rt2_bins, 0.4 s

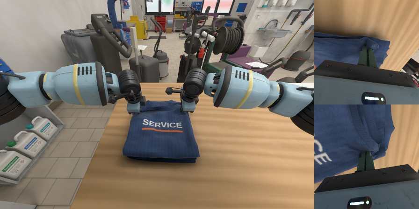R 605 -133 52, 31 0 -95, 95 -2 31, 2. L 598 96 53, 32 0 -95, 95 -1 32, 4. Base. Head 0 42. Camera 217 0 437, 74 0 -67, 0 -100 0

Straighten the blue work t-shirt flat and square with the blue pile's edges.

0 129 127 128 128 140 128 248 129 128 128 128 140 128 246 128 128 128 128 128
